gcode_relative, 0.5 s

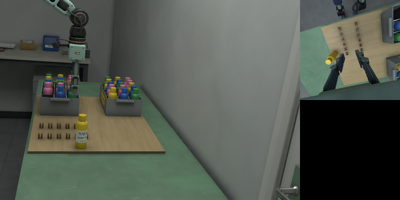R 480 -110 215, -1 1 -100, -2 100 1, 44. Base. Camera 425 -1547 609, 24 93 -28, 97 -22 11

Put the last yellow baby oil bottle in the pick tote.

G91 G1 X27.8 Y-101.6 Z-12.6
